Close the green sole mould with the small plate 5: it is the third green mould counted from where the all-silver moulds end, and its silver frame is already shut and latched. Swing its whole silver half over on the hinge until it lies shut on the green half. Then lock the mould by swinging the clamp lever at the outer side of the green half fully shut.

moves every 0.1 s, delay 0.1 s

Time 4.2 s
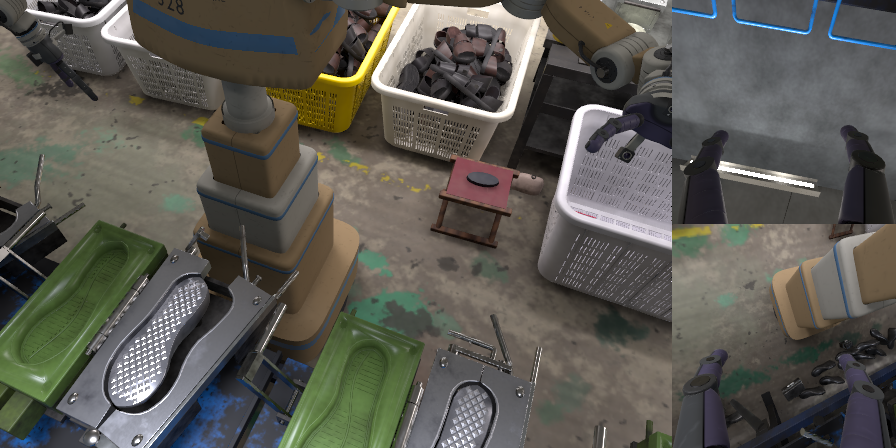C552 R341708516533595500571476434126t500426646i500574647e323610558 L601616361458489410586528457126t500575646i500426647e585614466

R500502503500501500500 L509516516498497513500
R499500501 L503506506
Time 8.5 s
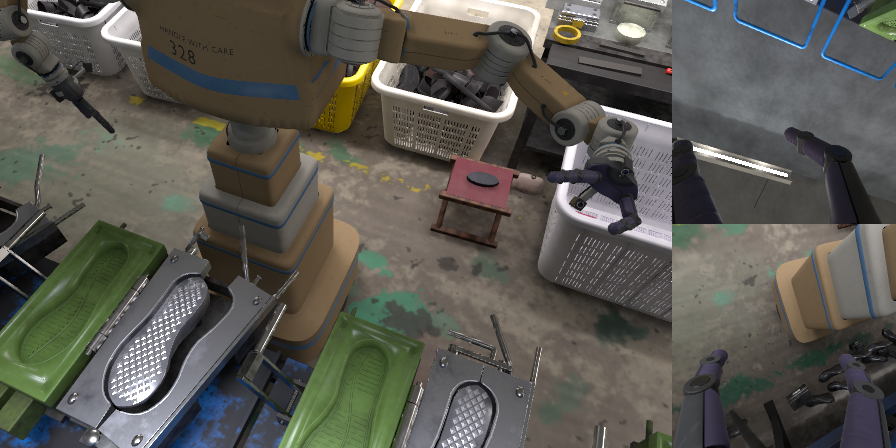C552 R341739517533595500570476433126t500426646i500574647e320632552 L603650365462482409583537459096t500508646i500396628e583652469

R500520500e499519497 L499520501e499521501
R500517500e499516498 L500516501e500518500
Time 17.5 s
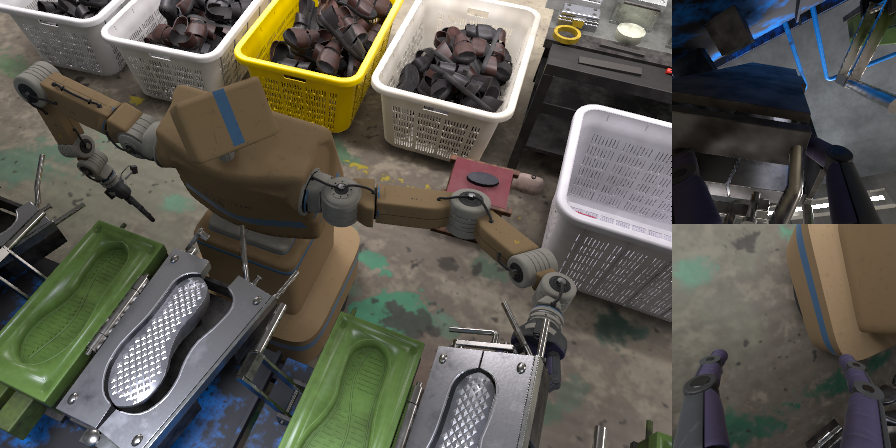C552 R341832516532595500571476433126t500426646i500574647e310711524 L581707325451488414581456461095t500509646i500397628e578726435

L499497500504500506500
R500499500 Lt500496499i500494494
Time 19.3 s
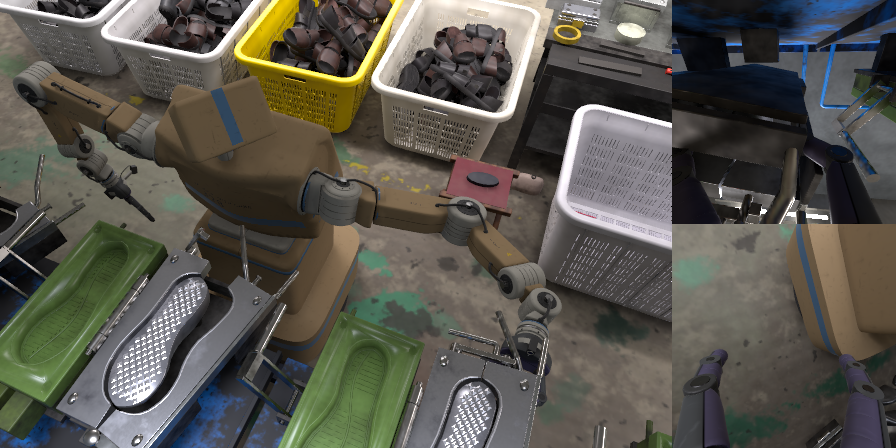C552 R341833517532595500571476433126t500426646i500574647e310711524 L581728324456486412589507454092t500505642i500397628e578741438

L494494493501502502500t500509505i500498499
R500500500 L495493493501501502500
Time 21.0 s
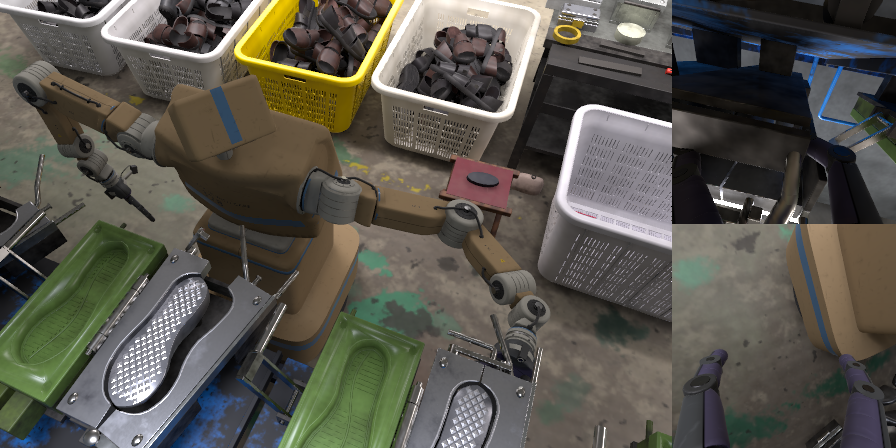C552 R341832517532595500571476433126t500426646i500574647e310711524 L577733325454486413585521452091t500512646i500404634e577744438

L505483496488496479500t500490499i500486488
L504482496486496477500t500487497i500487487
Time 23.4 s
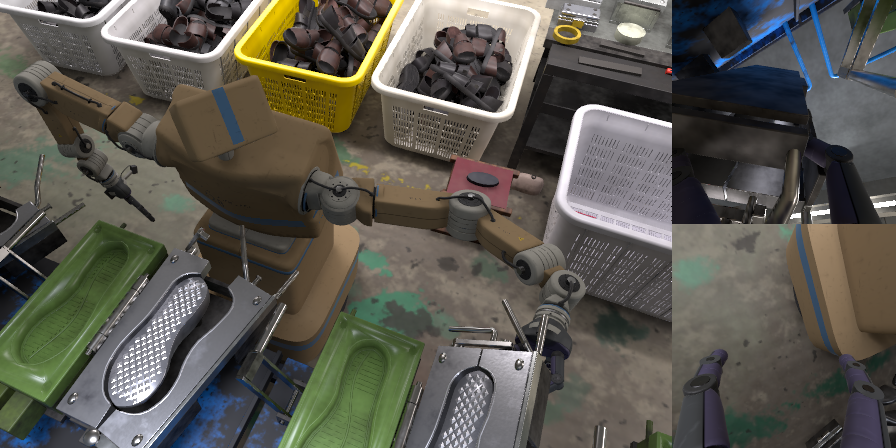C552 R341832516532595500571476433126t500426646i500574647e310711524 L581707324448492415578453457095t500505642i500394625e577724431

L497475495477489469500
hold
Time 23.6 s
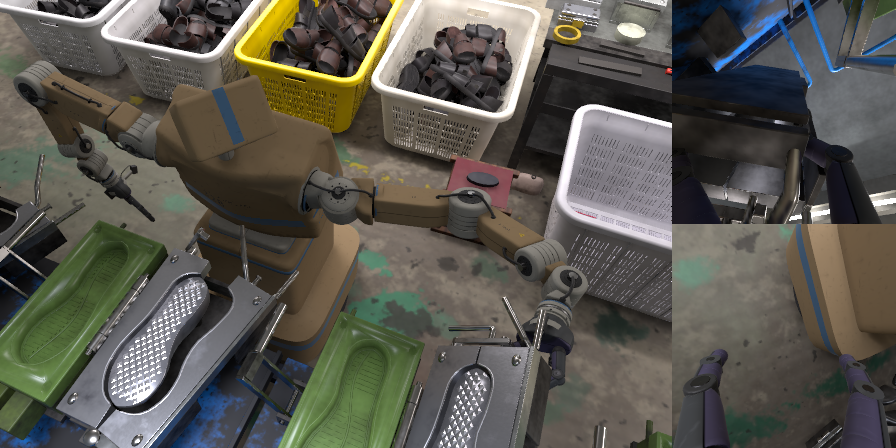C552 R341832516532595500571476433126t500426646i500574647e310711524 L581705324448493415575449459094t500505642i500394626e577723431

hold
hold
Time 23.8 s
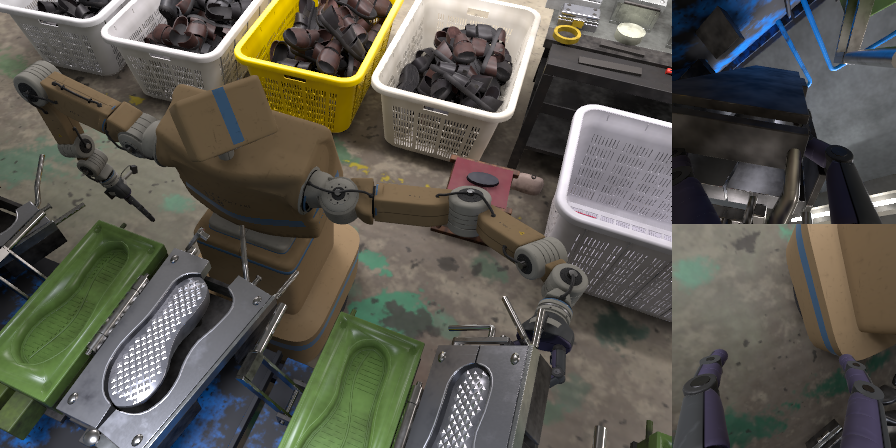C552 R341832517532595500571476433126t500426646i500574647e310711524 L581705324449493414575449459094t500505642i500394626e577722432

L497479495477491472500
L495473496476491468500
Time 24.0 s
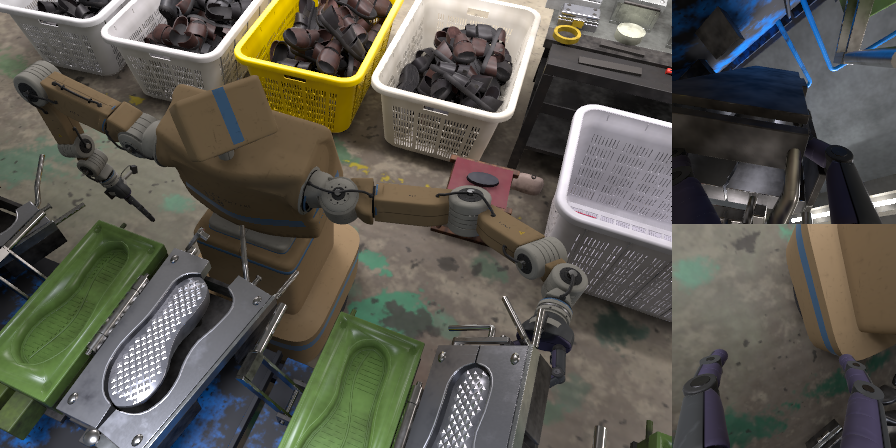C552 R341832516532595500571476433126t500426646i500574647e310711524 L580704324449494415575448459094t500505642i500394626e577722432

L491464497473492463500
L486459499472493460500
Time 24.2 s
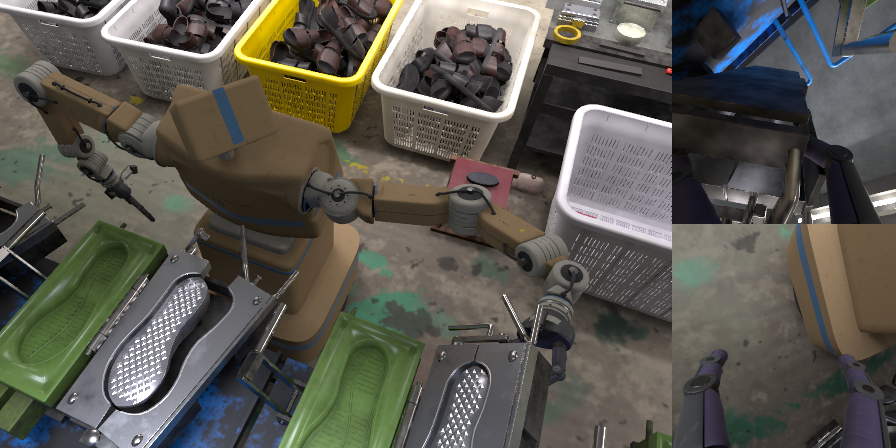C552 R341832516532595500571476433126t500426646i500574647e310711524 L579701324448495415570440461094t500505642i500394626e576719431

L481455501471494458500
L477455503471494457500
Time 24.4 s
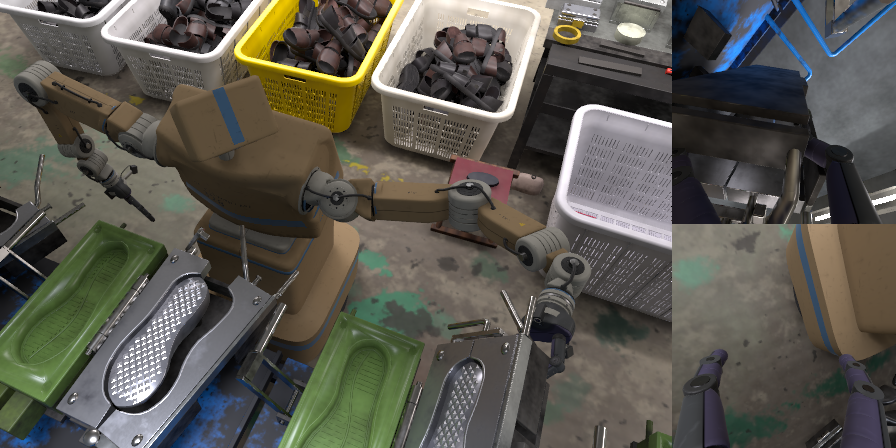C552 R341832516532595500571476433126t500426646i500574647e310711523 L577695325446497416561429464094t500505642i500395626e575715432

L472456505471495457500
L469458507472496459500
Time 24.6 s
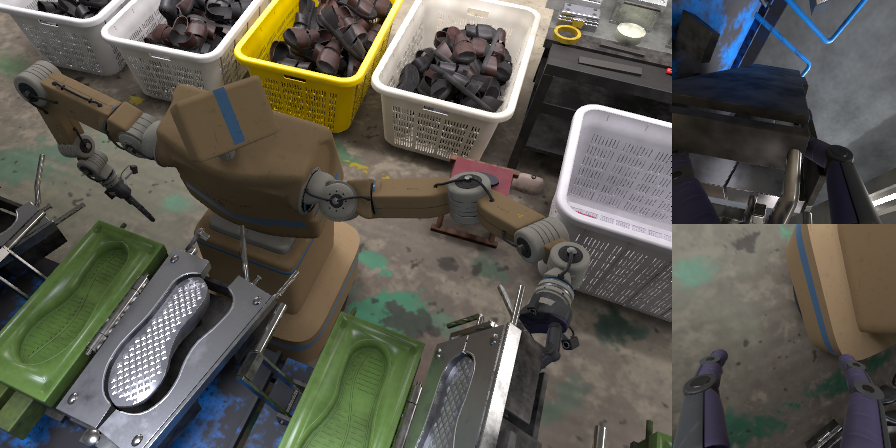C552 R341832516532595500571476433126t500426646i500574647e310711523 L573690327446500416549419469093t500505642i500395626e574710434

L466461509473498461500
L464465510475498462500t500503504i500499500
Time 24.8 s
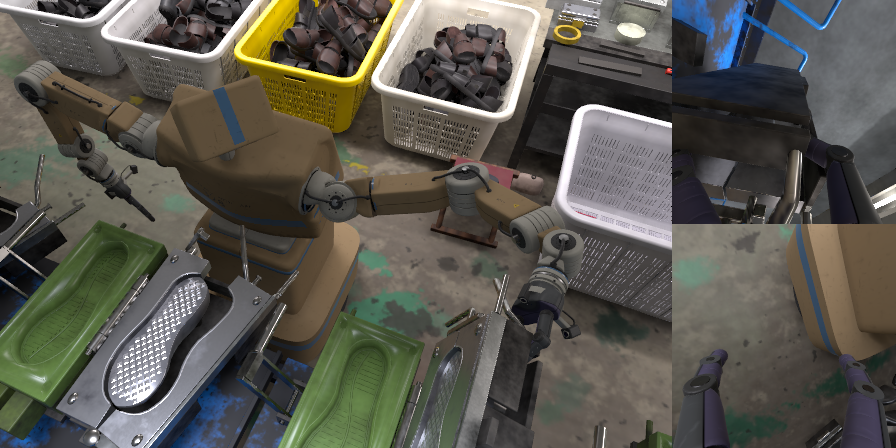C552 R341832517532595500571476433126t500426646i500574647e310711524 L568684329446502416536410475092t500505642i500397628e573706437

L462469511477499464500t500503506
L463475511480499468500t500503506
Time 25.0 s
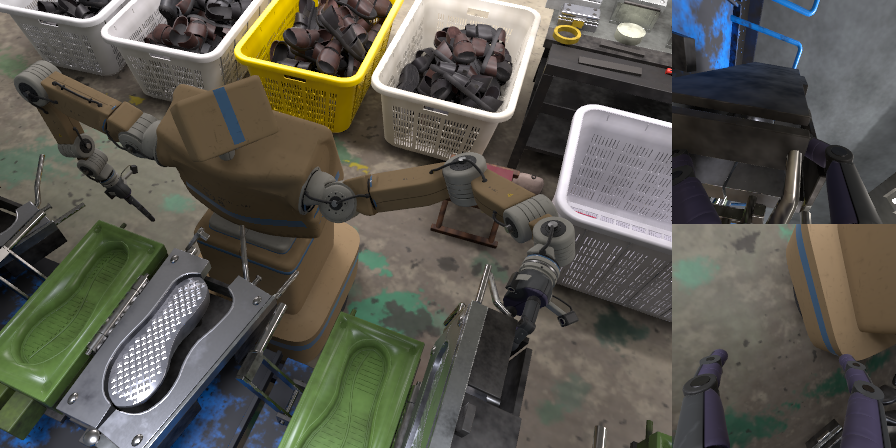C552 R341832517532595500571476433126t500426646i500574647e310711524 L563679331446504416521404482097t500505644i500391623e572701440

L464482511483500471500t500504505i500508508
L465487510486500474500t500505502i500515514
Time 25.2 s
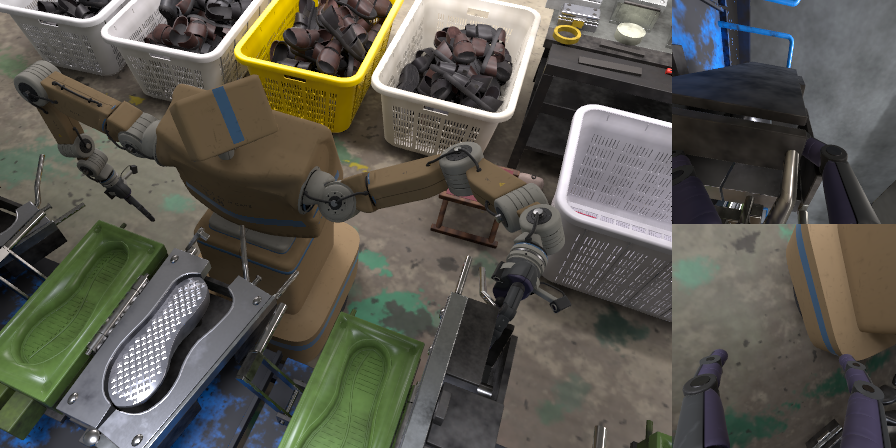C552 R341832517532595500571476433126t500426646i500574647e310711524 L557676333447505415507401489100t500506648i500390622e570698444

L467490510489501477500t500504499i500521518e495492515
L470493508491501482500e496494513
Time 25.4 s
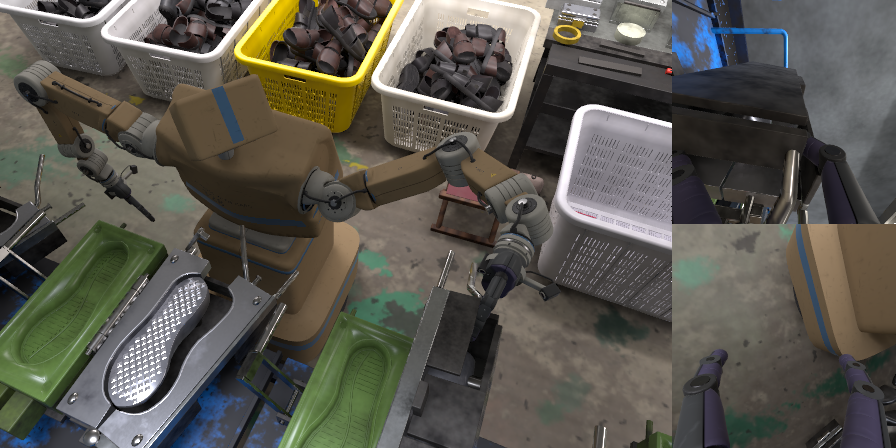C552 R341833517532595500571476433126t500426646i500574647e310711524 L552675336448508415494400494097t500507647i500393625e569696447

L475494507494500488500e496494512
L480495506497499493500e496494510
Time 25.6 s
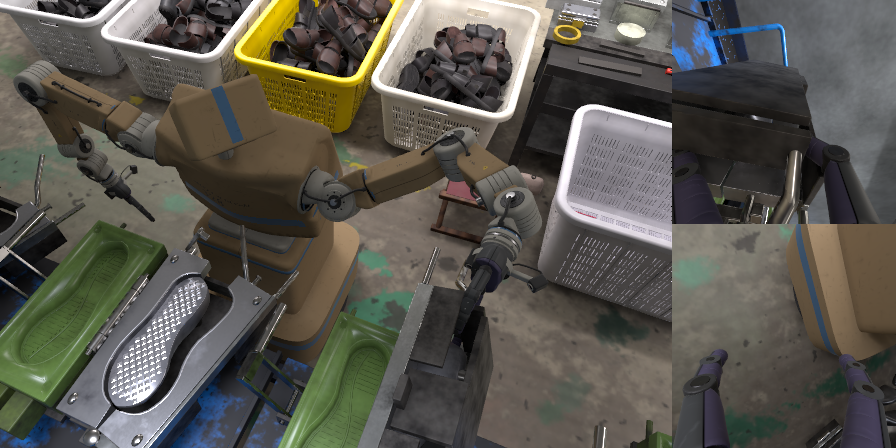C552 R341833517532595500571476433126t500426646i500574647e310711524 L547674337448510415488401496088t500507645i500402633e568694449

L485495504499499496500t500501500i500493493e496495507
L489495504t500500499i500487489e496495506
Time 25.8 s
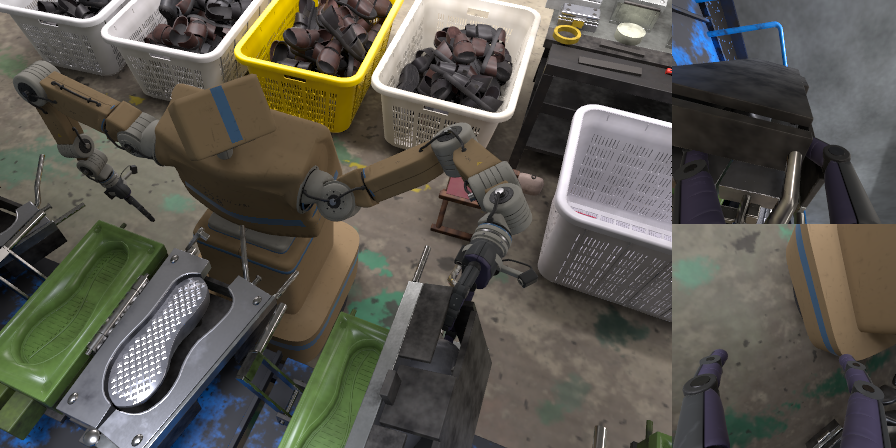C552 R341833517532595500571476433126t500426646i500574647e310711524 L545674338449510415487401496083t500506645i500407637e568694450

R500499501 L492496503500500498500t500500498e497497504
L495505502t500502499e498498503
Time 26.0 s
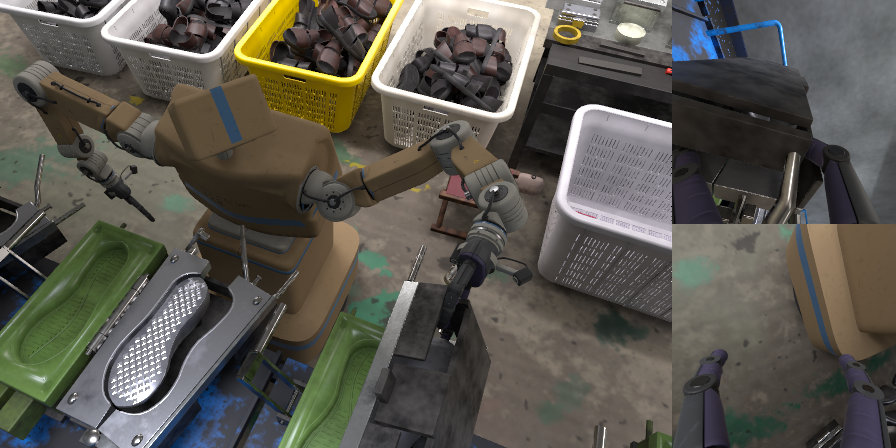C552 R341832517532595500571476433126t500426646i500574647e310711524 L544674338449511415486401496092t500504643i500395627e567693451

Lt500506501i500500499e499499502
Lt500507503i500502502
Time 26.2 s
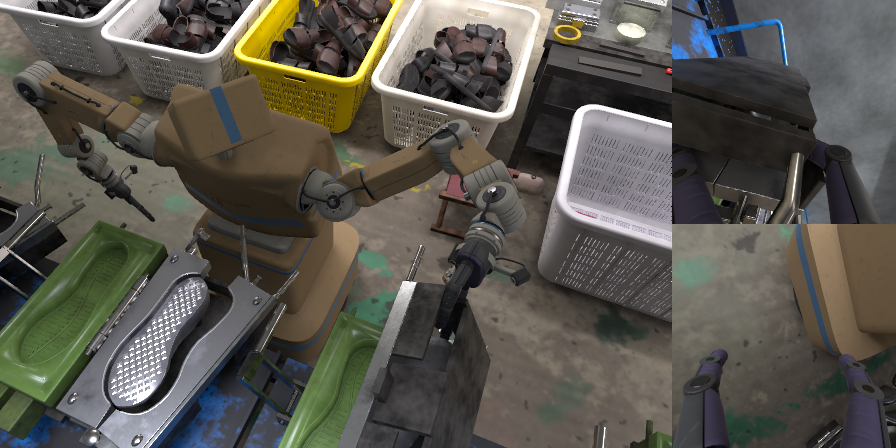C552 R341832517532595500571476433126t500426646i500574647e310711524 L543675338449511415486401496096t500507643i500394626e567693451

L498499501t500506504
L499498501500500500500t500503504
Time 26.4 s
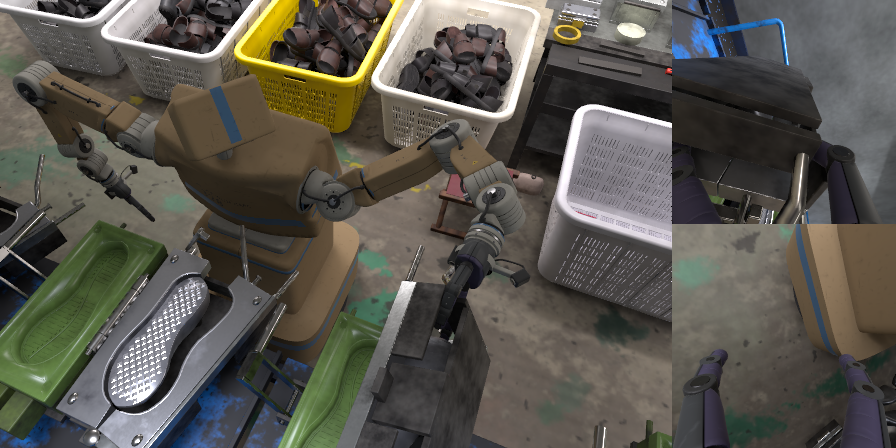C552 R341832517532595500571476433126t500426646i500574647e310711524 L544675338449511415486401496098t500510645i500395627e567693451

Lt500498502
L499498501t500492499
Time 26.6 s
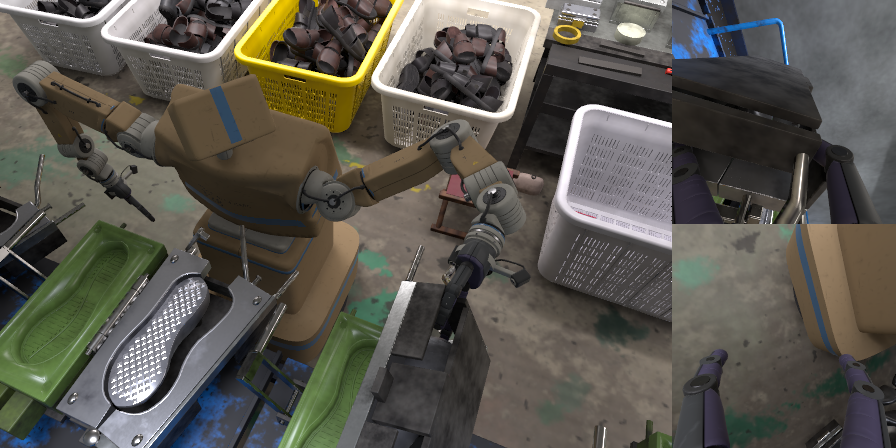C552 R341832517532595500571476433126t500426646i500574647e310711524 L544675338449510415486401496098t500510647i500396628e567694451

Lt500489496
Lt500488492
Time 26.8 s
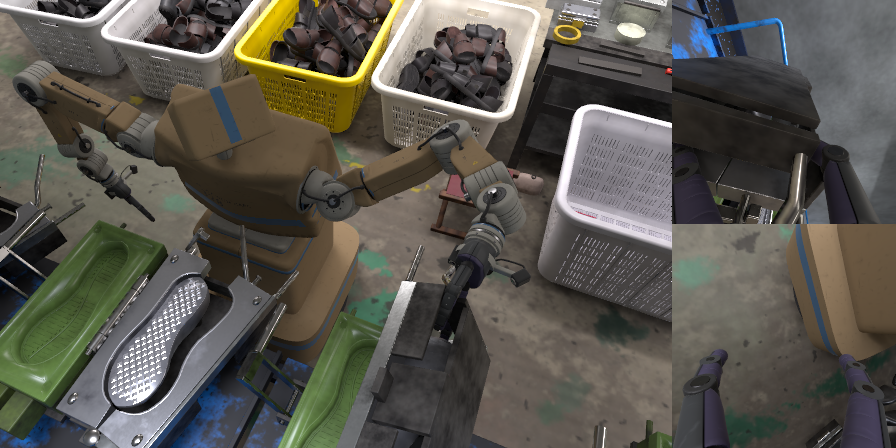C552 R341832517532595500571476433126t500426646i500574647e310711524 L543675338449511415486401496092t500504646i500396628e567693451

Lt500494494
L492499507499499498500t500501496
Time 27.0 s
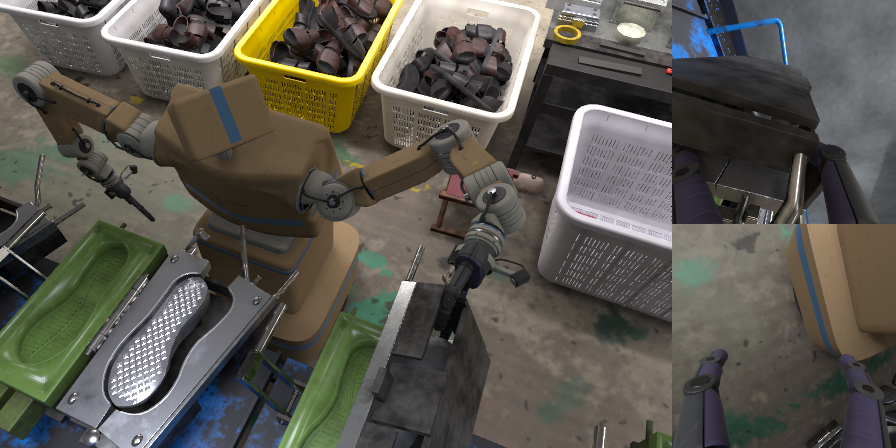C552 R341833517532595500571476433126t500426646i500574647e310711524 L543675338449511415486401496087t500499641i500396628e567693451

L481499515498498496500t500506498
L470500520497498491500t500510501e497499519
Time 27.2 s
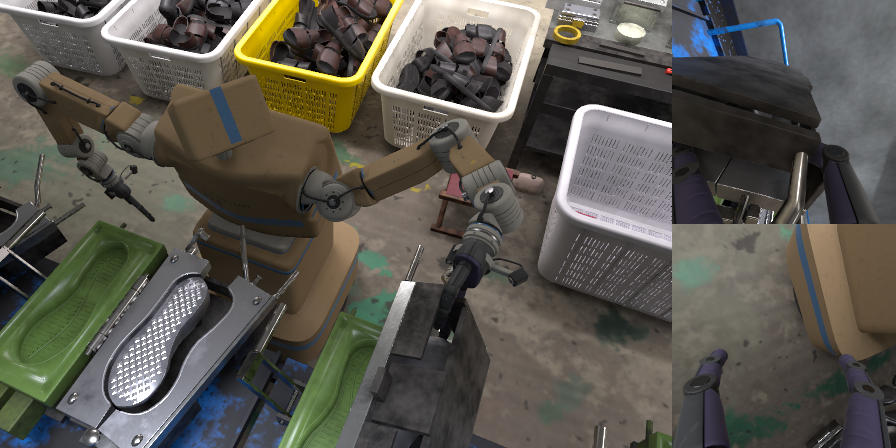C552 R341832516532595500571476433126t500426646i500574647e310711524 L541675339450511414483402497090t500502640i500396628e567693454

L465503521496499488500t500512504i500501500e499502515
L464509518497499488500t500511508e501505511
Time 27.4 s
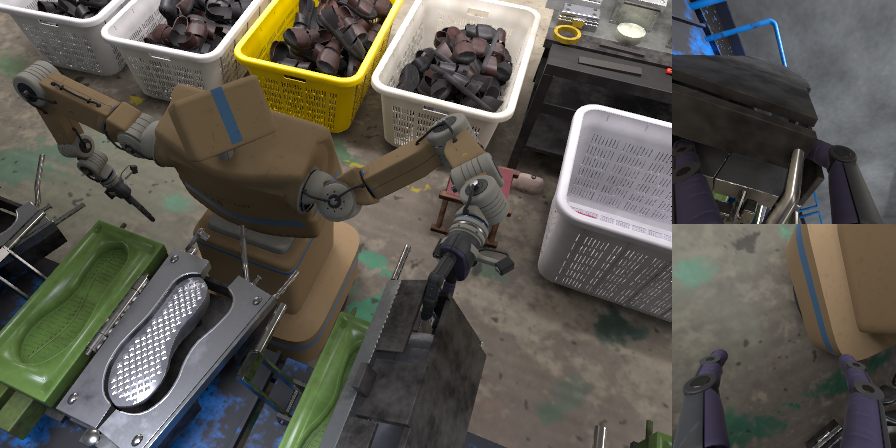C552 R341832517532595500571476433126t500426646i500574647e310711524 L535675343452512413471404503095t500510642i500398629e566693457

R500500500 L467514514498498489500t500504507i500502500e503506507
L476516510499496492500t500495505i500500499e505509502
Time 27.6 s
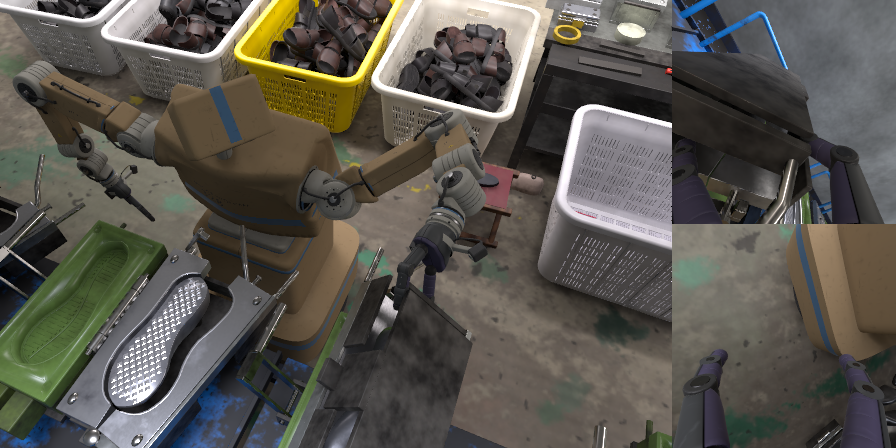C552 R341833517532595500571476433126t500426646i500574647e310711524 L526677347455515412456411508094t500512646i500401631e566693460

L479518508499498493500t500492503i500493494e507511497
R501497500 L484519505499498495500t500490500i500487489e508511494
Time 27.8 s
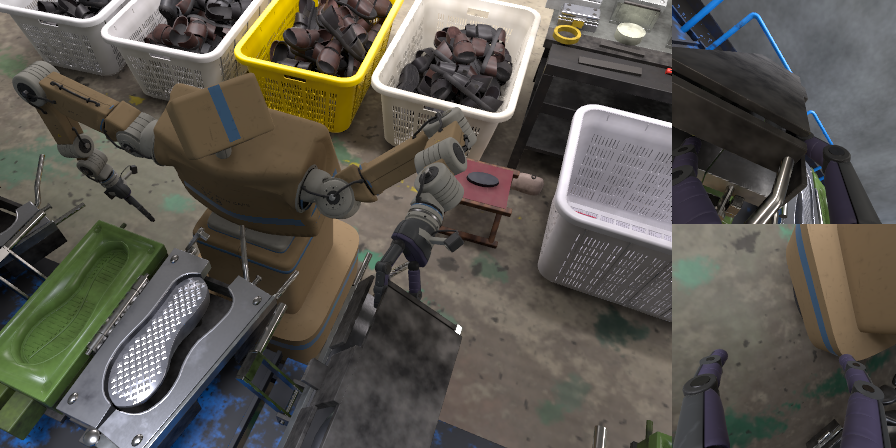C552 R341833517532595500570476433126t500426646i500574647e310711524 L520681350457516411444418512087t500507649i500403632e566695461

L491518501500497498500e508510492
L497516499502497502500e507509490
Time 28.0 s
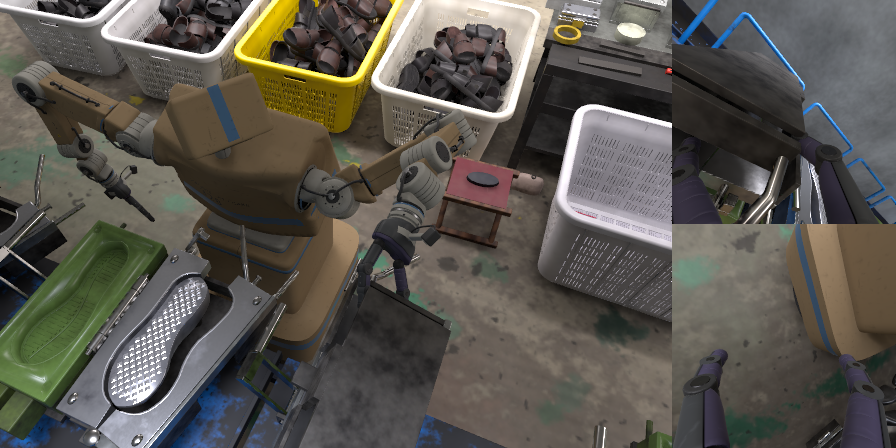C552 R341833517532595500571476433126t500426646i500574647e310710524 L515684352459516410434426517086t500504649i500401632e568696461

R501498500 L502514497504497505500t500505497i500495496e505507491
L505510496505497508500t500513498i500491492e505505491
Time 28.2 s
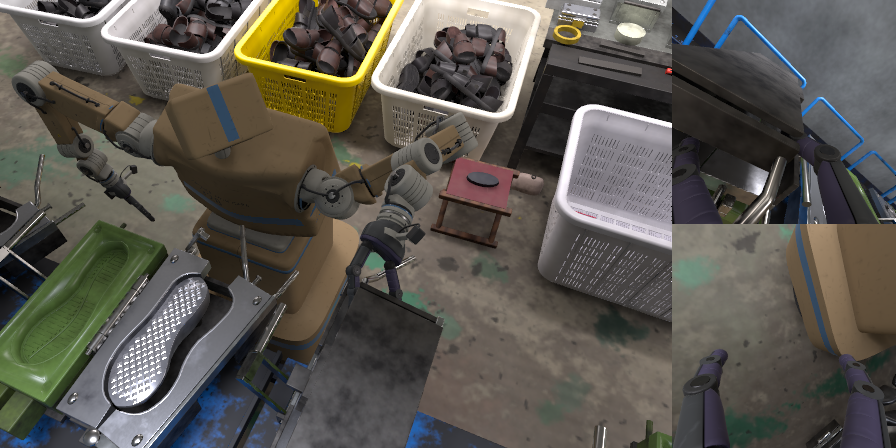C552 R341833517532595500571476433126t500426646i500574647e311710524 L512687353461517410428433519086t500505648i500402632e568698460

L507508495505497510500t500512498i500487489e505506490
L507504495504498513500t500513497i500484485e507509490
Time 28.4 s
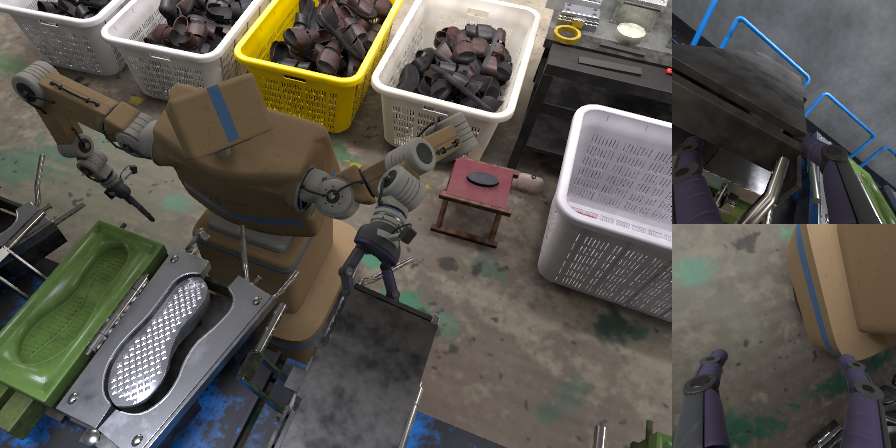C552 R341833517532595500571476433126t500426646i500574647e311710524 L511690353464519409424437517094t500514647i500403634e568697460

L508502495504499514500t500505496i500483484
R501498500 L511499495504498516500t500495495
